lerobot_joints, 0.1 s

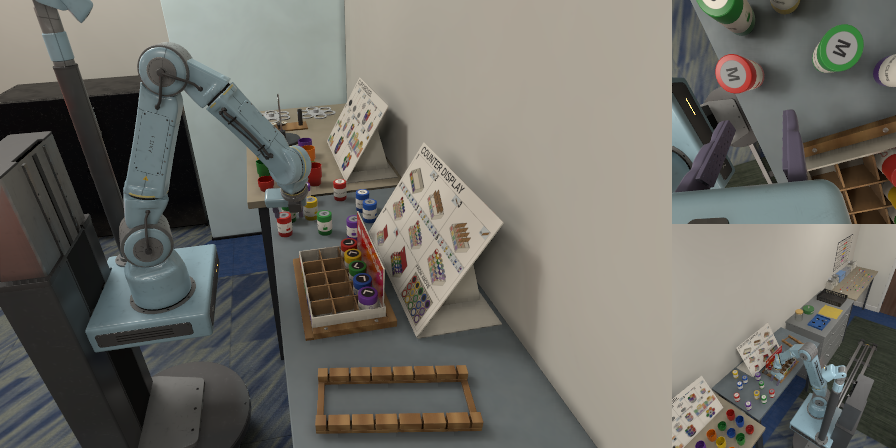R joints -15 15 -19 128 30 52 49, 440 70 102, 7 41 -91, 99 -16 1, 53. Torso joints 410. Base. Camera 388 -971 694, 12 84 -52, 98 -17 -4
{"j1.pos": -15.3, "j2.pos": 14.6, "j3.pos": -19.3, "j4.pos": 127.6, "j5.pos": 30.2, "j6.pos": 51.9, "j7.pos": 48.7, "grip.pos": 73, "t1.pos": 410.1, "forward.pos": 0.0, "left.pos": 0.0, "turn_left.pos": 0.0}

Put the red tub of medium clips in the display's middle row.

{"j1.pos": -19.9, "j2.pos": 13.8, "j3.pos": -17.2, "j4.pos": 129.6, "j5.pos": 33.1, "j6.pos": 47.7, "j7.pos": 53.1, "grip.pos": 73, "t1.pos": 410.1, "forward.pos": 0.0, "left.pos": 0.0, "turn_left.pos": 0.0}
